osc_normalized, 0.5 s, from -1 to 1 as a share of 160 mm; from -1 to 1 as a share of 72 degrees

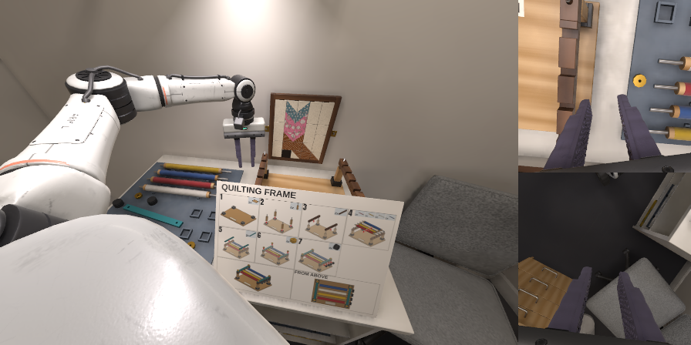R 320 -360 324, 0 0 -100, 61 79 0, 34. L 499 423 164, 1 0 -100, -71 70 -1, 34. Base. Head 40 40. Camera 135 55 553, 58 49 -64, 64 -76 0

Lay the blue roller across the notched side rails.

[0.000, 0.000, 0.000, 0.000, 0.000, 0.000, 0.47, -0.183, 0.463, -0.081, -0.001, 0.002, 0.270, 0.35, 0.000, 0.000, 0.000, 0.000, 0.000]
